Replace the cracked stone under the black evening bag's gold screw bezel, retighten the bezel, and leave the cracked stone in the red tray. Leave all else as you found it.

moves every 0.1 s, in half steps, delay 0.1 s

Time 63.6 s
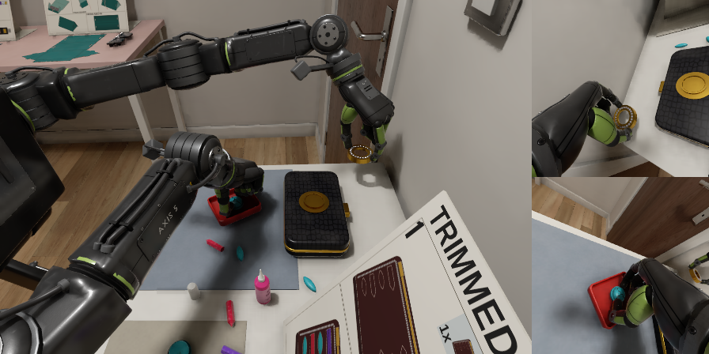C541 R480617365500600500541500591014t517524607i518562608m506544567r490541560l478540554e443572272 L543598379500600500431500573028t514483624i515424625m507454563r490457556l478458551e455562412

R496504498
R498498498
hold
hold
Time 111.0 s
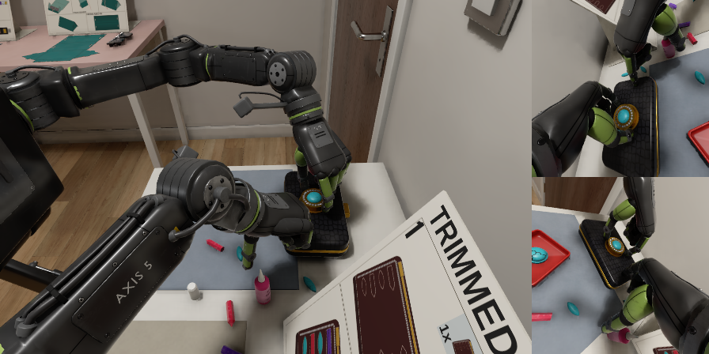C541 R501607331502600501584498554069t515488623i515600625m506544574r490540566l479539559e437567254 L517606355500600500447500585032t516485624i515421625m506456566r490459558l478459553e451566426

L498498498500416502500
L498498498500412500500l501501500
L496498498500408500500m500500503r500500502l500500501
L498498498500402500500t499500500m500500505r500502503l500500502
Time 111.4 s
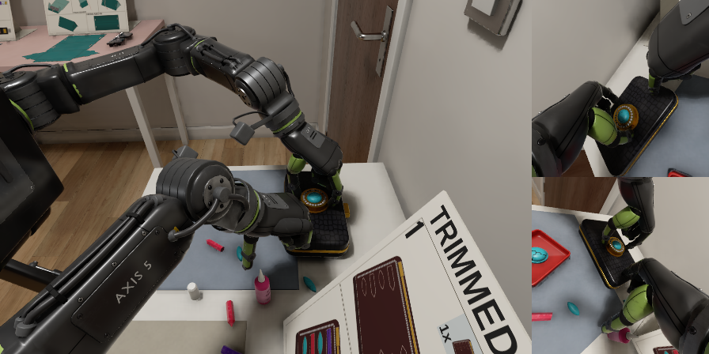C541 R501607331502600501584498554069t515488623i515600625m506544574r490540566l479539559e437567253 L517606355500600500407500536032t516486624i515421625m506456566r490459558l478460553e450560428

L498498498500396500500m500500505r500502503l500500503
Ri501493501 L498498498500390500500m500500504r500501503l500500502
L498498498500388500500m500500503l500500502e522488398
L496500498500390502500r500500502
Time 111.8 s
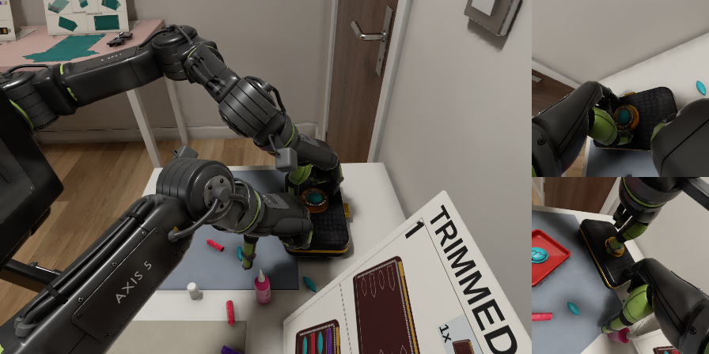C541 R501607331502600501584498554069t515488623i515600625m506544574r490540566l479539559e437567254 L517606355500600499409500458033t515486624i515421625m506456572r490461562l478459556e454557414

L496498498500404502500r500500502
Ri501492502 L496500498500424502500m500500501l501500501
Ri501491502 L496500500502456502500r500499502
L496500500502484502500
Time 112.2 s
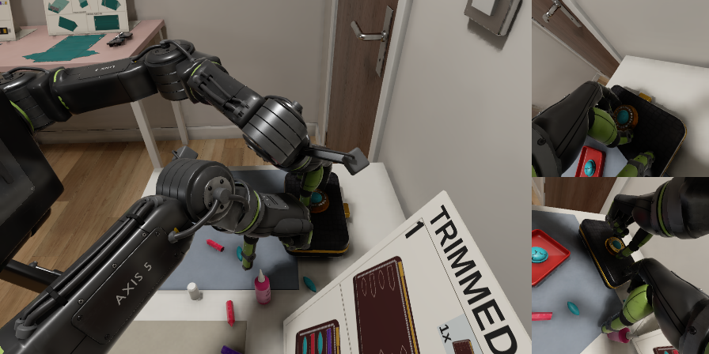C541 R501607331502600501584498554070t515488623i516601625m506544574r490540566l479539559e437567254 L518605355501600500453500412032t515486624i515421625m506456573r490461564l478459557e456557394

Ll500501501
Lr500500501
Ri501491502
L498498500l501501501
Lt500496500i500503500m500500501
Lt500495500i500505500
L498498502500504500500t500495500i500500501
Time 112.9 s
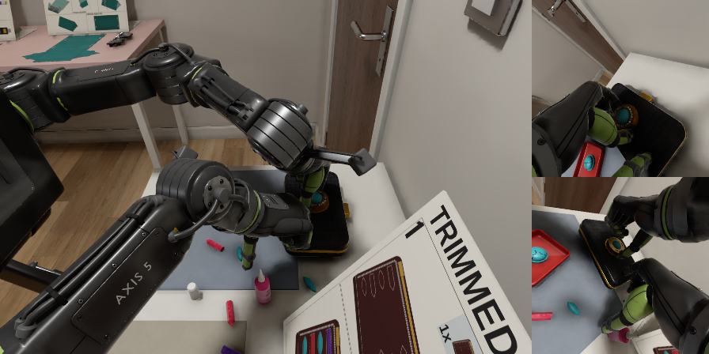C541 R501607331502600501584498554069t515488623i516600625m506544574r490540566l479539559e437567254 L517606355500600500455500411032t515485624i515421625m506457574r490460566l479461559e456558391

L498498500500520500500t500499500i500502500
L500498500500538500500t500492499i501509499m500500498r500500498l500500499e498488540
Ri500491502 L500498502500560500500t500487498i502517497m500500497r500500497l500500497
L500498502498580500500t500484497i502518497m500500497
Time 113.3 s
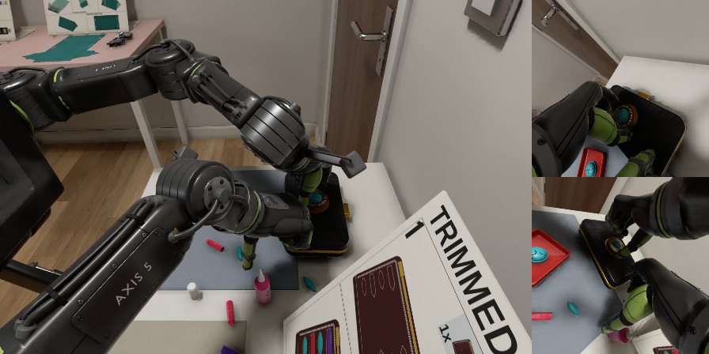C541 R501607331502600501584498554069t515488623i516600625m506544574r490540566l479539559e437567254 L517606355500600500442500418029t516483624i515422626m506456574r490460566l479461559e456557396

L500498502498592500500t501482497i502518497m500500497r500500497l501499497
L500498500500592498500m500500497r500500497e482502587
L500498500500574498500m500500497l501499498
L498498500500550500500m500500497r500500497l500500498
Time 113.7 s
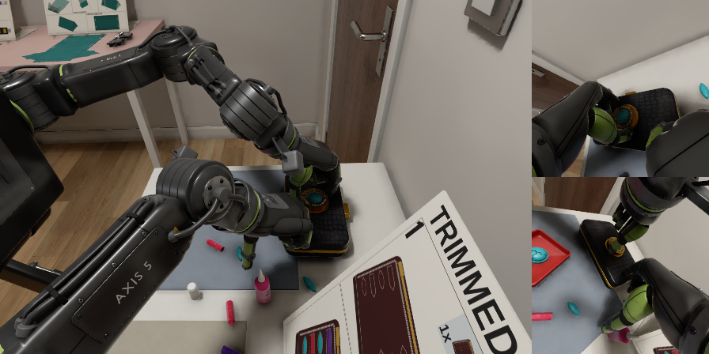C541 R501607331502600501584498554069t515488623i515600625m506544574r490540566l479539559e437567254 L517606355500600500405500470027t515483624i515424625m506456570r490460562l479460555e454556414

L500498500498538500500
Ri501491502 L500498500498534498500m500500497r500499497l500500498
L500498500500534498500
L500498500500536500500m500500497r500499498l500499498
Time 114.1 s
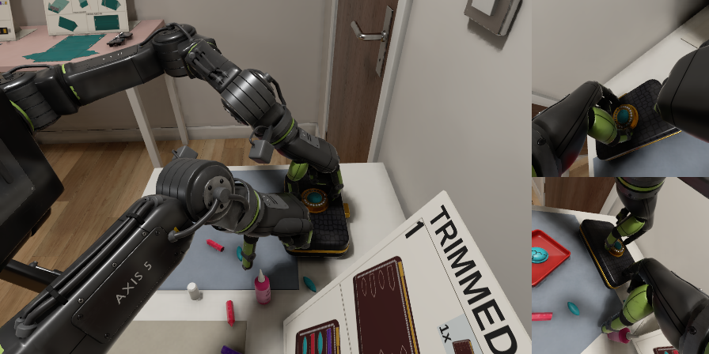C541 R501607331502600501584498554069t515488623i515600625m506544574r490540566l479539559e437567254 L517606355500600500400500503027t516482624i515424625m506456567r490460559l479460553e452558422

L500498500500536500500
L500498500500534498500e494502515
L500498500500534498500t500482496m500499499r499499499l500499499
L500498500498536500500
